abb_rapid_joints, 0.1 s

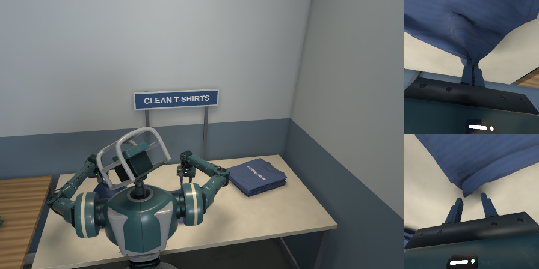R joints 77 39 -82 70 -101 82 -131, 580 -270 874, 7 1 -100, 30 95 3, 42. L joints 62 33 -53 78 51 -84 30, 628 236 915, 39 -2 -92, 4 100 -1, 2. Torso joints 385. Base. Camera -985 -22 2045, 87 -19 -46, -19 -98 3
T_ROB_R: MoveAbsJ [77.0,38.9,-82.5,70.2,-101.1,82.1,-131.2], vmax, fine, tool0;
T_ROB_R: g_MoveTo 41.8;
T_ROB_L: MoveAbsJ [62.1,33.4,-52.9,77.5,51.1,-83.8,30.0], vmax, fine, tool0;
T_ROB_L: g_MoveTo 2.5;
Set_torso [384.8];
Set_base [0.0,0.0,0.0];

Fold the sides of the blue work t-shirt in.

T_ROB_R: MoveAbsJ [76.6,38.6,-83.0,69.9,-101.0,81.3,-140.2], vmax, fine, tool0;
T_ROB_R: g_MoveTo 39.8;
T_ROB_L: MoveAbsJ [62.1,33.4,-52.9,77.5,51.1,-83.8,30.1], vmax, fine, tool0;
T_ROB_L: g_MoveTo 0.9;
Set_base [-0.1,0.0,0.0];
